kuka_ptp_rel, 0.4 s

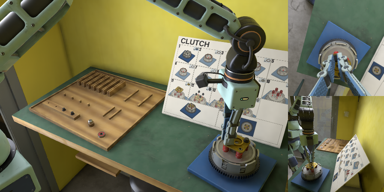R joints 15 51 -33 77 29 61 -10, 524 -331 130, 0 1 -100, 67 74 0, 9. Torso joints 400. Base. Camera 8 -545 610, 59 60 -54, 69 -72 -6

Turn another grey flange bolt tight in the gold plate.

PTP_REL {A1 -5.29, A2 3.25, A3 -9.93, A4 0.05, A5 8.76, A6 2.83, A7 41.84}
GRIP(6.2)
